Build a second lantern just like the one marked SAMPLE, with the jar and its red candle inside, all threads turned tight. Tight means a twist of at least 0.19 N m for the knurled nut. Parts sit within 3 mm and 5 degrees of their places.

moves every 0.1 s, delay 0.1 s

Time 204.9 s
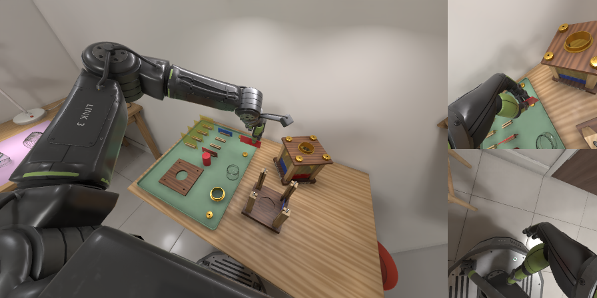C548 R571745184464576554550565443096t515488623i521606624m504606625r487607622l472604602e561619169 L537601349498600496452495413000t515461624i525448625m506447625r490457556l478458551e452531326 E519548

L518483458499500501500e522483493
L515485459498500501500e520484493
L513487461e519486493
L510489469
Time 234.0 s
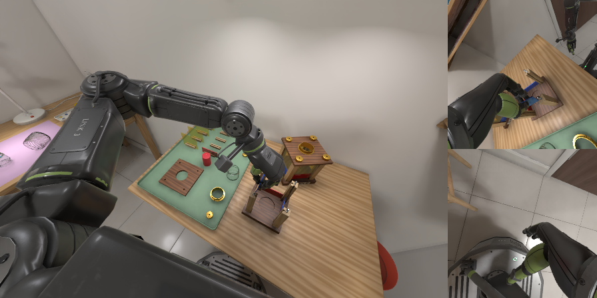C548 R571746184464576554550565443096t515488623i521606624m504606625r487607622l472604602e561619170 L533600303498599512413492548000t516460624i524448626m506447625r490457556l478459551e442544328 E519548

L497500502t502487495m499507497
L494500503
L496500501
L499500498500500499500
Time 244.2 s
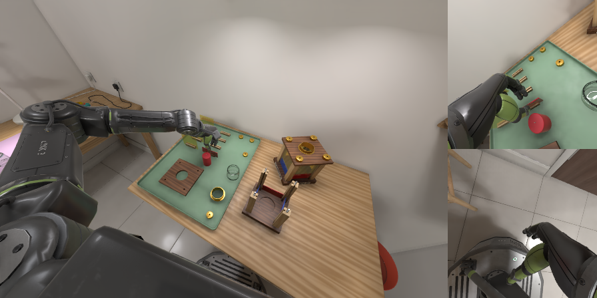C548 R571745184464576554550565443096t515488623i521606624m504606625r487607622l472604602e562619169 L491624364501600499453500412020t515470624i524435625m507435625r490460566l478461559e410556316 E519548

hold
hold
hold
L502507501
L502514502500501501500e505503503
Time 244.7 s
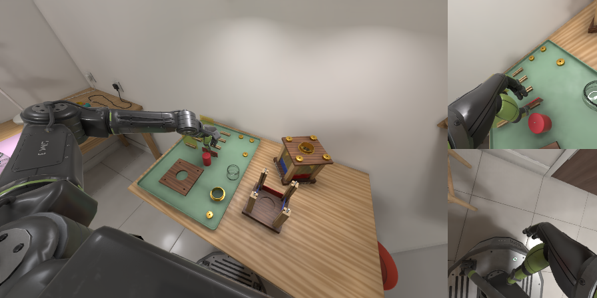C548 R571745184464576554550565443096t515488623i521606624m504606625r487607622l472604602e562619169 L490624364500600500453500412020t515470624i524435625m507435625r490460566l478461559e410556316 E519548

L502515502e505503503
L501513501e503504502
L501514500
L500512500
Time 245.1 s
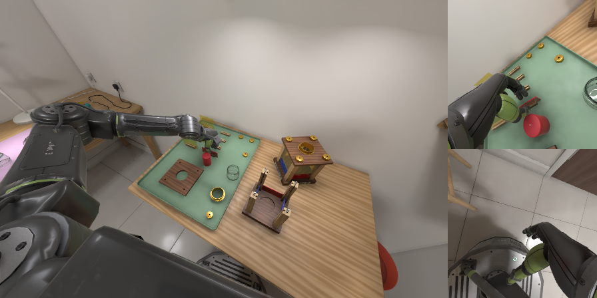C548 R571745184464576554550565443096t515488623i521606624m504606625r487607622l472604602e562619169 L491630365500600499452499412020t515470624i524435625m507435625r490460566l478461559e412557317 E519548

L500507500
hold
hold
Lt500496500i500504500m500505500
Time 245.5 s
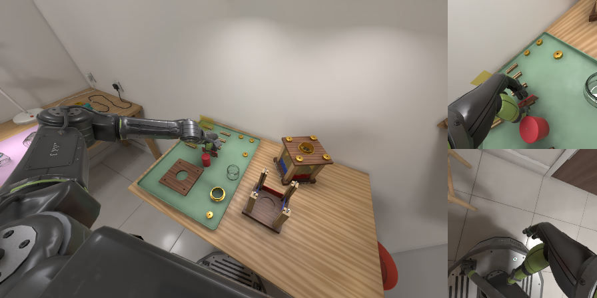C548 R571745184464576554550565443096t515488623i521606624m504606625r487607622l472604602e562619169 L491634365500600500452499412020t515470624i524435625m507435625r490460566l478461559e412559317 E519548

hold
Li500504500m500505500
Lt500497500i500504500m500505500
Lt500497500i500504500m500505500
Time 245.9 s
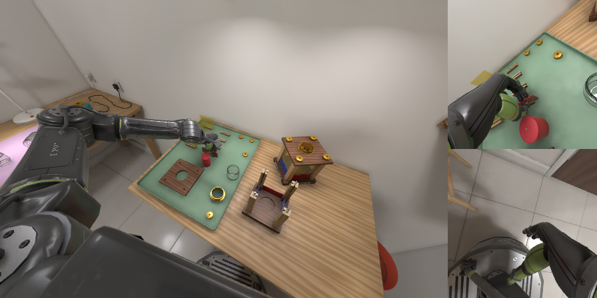C548 R571745184464576554550565443096t515488623i521606624m504606625r487607622l472604602e562619169 L491634365500600500452499412011t515466624i524440625m507441625r490460566l478461559e412559317 E519548

Li500504500m500505500
Lt500497500i500505500m500505500
Lt500497500i500505500m500505500
Lt500497500i500505500m499500499
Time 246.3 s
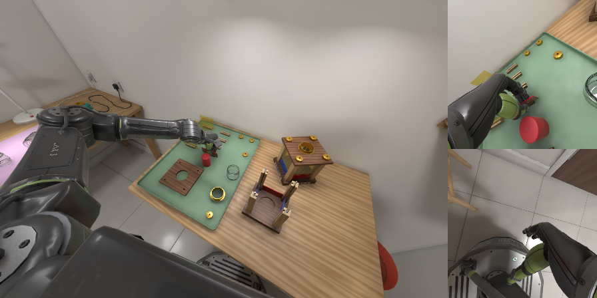C548 R571745184464576554550565443096t515488623i521606624m504606625r487607622l472604602e562619169 L491634365500600500452500412003t515463624i524445625m507446626r490460566l478461559e412559317 E519548

Lt500496500i499504500m499500499
Lt500496499i499502499m499504498r500500499
Lt501490496i498505497m500508497r500500497l500500498
Lt502486494i498508496m500510496l501500497
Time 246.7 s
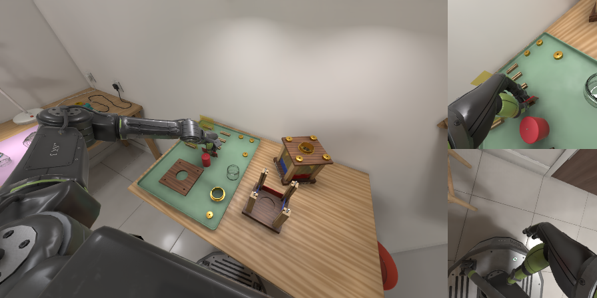C548 R571745184464576554550565443096t515488623i521606624m504606625r487607622l472604602e562619169 L491634365500600500452500412000t515462624i524446626m506447625r490460566l478461559e412559317 E519548

Lr500500497
Lt501486495r500500497l501499497
Lr500500497
Lt501486495r500500497l500500498
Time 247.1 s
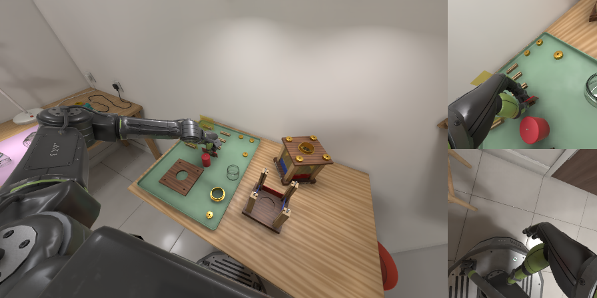C548 R571745184464576554550565443096t515488623i521606624m504606625r487607622l472604602e562619169 L491634365500600500452500412000t515461624i524447625m508448625r490460562l479460555e412559317 E519548

L500498499r500500497l500500498
L500494499
L502486499r500499497l500499498
L509475495
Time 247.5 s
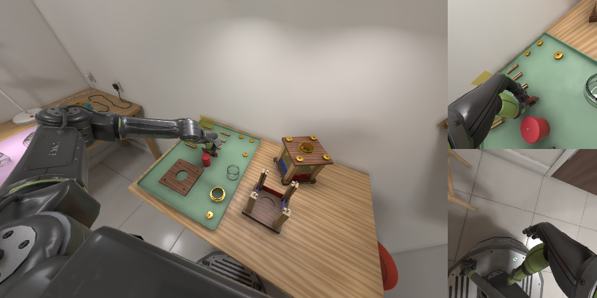C548 R571745184464576554550565443096t515488623i521606624m504606625r487607622l472604602e562619169 L491632365500600500452499412000t515461624i524447625m508448625r490460559l479460553e412559317 E519548

L517466490
L527464485499501500500i498506498m498508496r499499499l500499499e513483508
L535466481498501501500
L538468478498501502500
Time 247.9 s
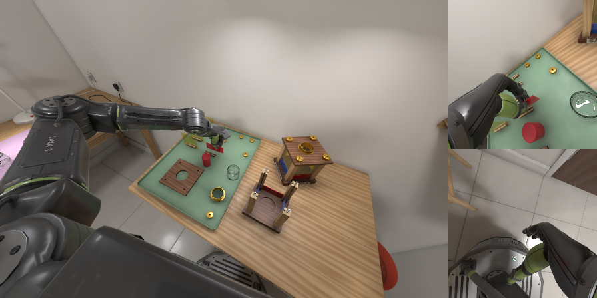C548 R571745184464576554551565443096t515488623i521606624m504606625r487607622l472604602e562619169 L500619360500600499452499413000t515461624i524447625m507448625r490458557l478459552e415554319 E519548

L538469476498501501500t502486495i498507497r500498499
L536469474498501501500
L534471472498501501500e531481510
L533472471498501501500
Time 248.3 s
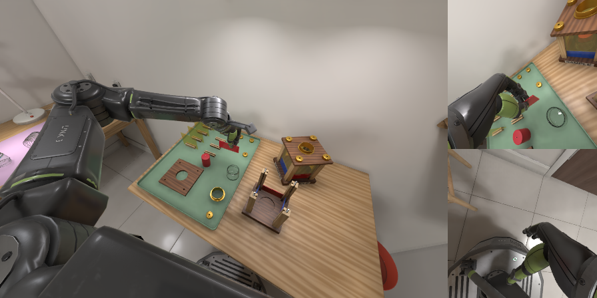C548 R571746184464576554550565443096t515488623i521606624m504606625r487607622l472604602e562619169 L516605348498600496450496413000t515461624i523447625m506448625r490457556l478458551e426548324 E519548

L531475470
L529477471498500501500
L526479472498501501500
L520483478
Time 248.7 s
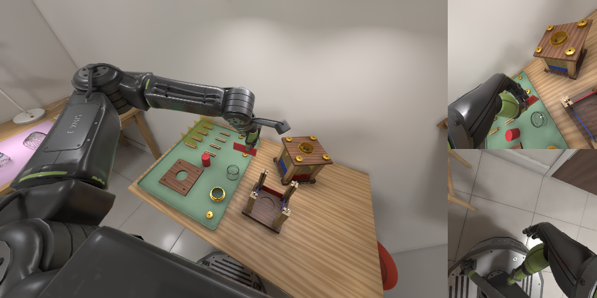C548 R571746184464576554550565443096t515488623i521606624m504606625r487607622l472604602e561619170 L529595335496600494450493414000t515461624i523447625m506448625r490457556l478458551e440540327 E519548

L514488484499500501500
L507494492e511491499
L502498498e503495499
hold
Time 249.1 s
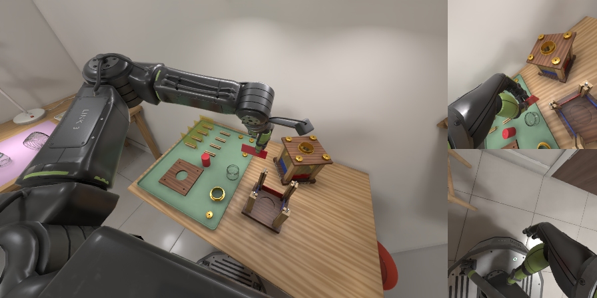C548 R571746184464576554550565443096t515488623i521606624m504606625r487607622l472604602e561619170 L534591329495600493450491414000t515461624i523447625m506448625r490457556l478458551e448536328 E519548

hold
hold
hold
hold
L501499490500501500500
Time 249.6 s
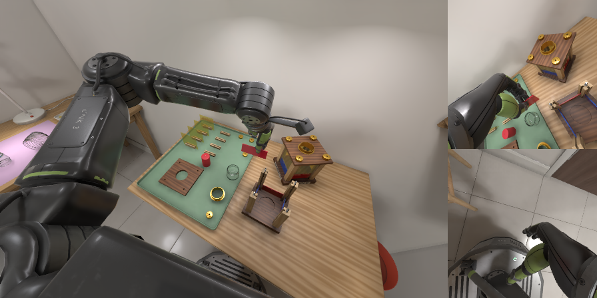C548 R571745184464576554550565443096t515488623i521606624m504606625r487607622l472604602e562619169 L534591329495600493450491414000t515461624i523447625m506448625r490457556l478458551e448536327 E519548

L504499479501501501500
L507499467502501502500
L509499458503502502500
L510499456503502502500t501486495i499506498m499508496
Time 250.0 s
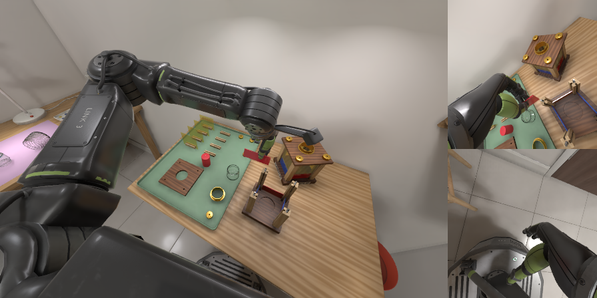C548 R571745184464576554550565443096t515488623i521606624m504606625r487607622l472604602e562619169 L536591321494600494449492415000t515461624i523447625m506448625r490457556l478458551e453534327 E519548

L510499456502501503500e537488494
L509499455502501503500e541487491
L508500457503501503500e541489489
L507504465502501502500e535494489
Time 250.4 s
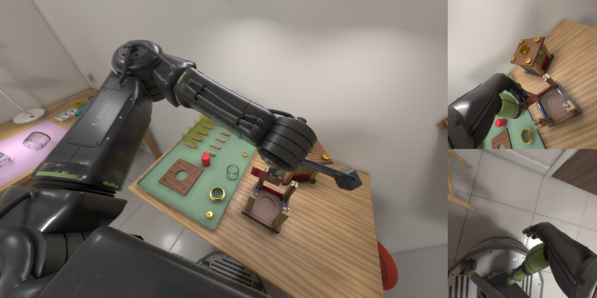C548 R571746184464576554550565443096t515488623i521606624m504606625r487607622l472604602e561619170 L540591301490600499447494415000t515461624i524447625m506448625r490457556l478458551e469530325 E519548

L505507474501501502500
L502510486
L499511496
L499510501
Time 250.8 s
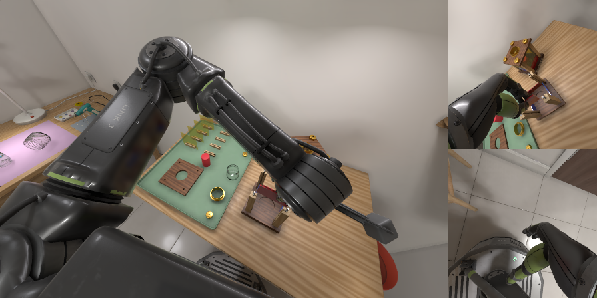C548 R571746185464576554550565443096t515488623i521606624m504606625r487607622l472604602e561619170 L542593290487599502446495416000t515461624i524447625m506448625r490457556l478458551e481529321 E519548

L499507502
L500504501
hold
hold
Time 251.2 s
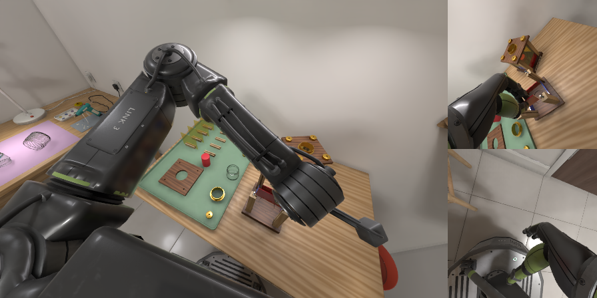C548 R571745184464576554550565443096t515488623i521606624m504606625r487607622l472604602e561619169 L542597290488599501446494416000t515461624i524447625m506448625r490457556l478458551e482531321 E519548

hold
L498499501
hold
hold
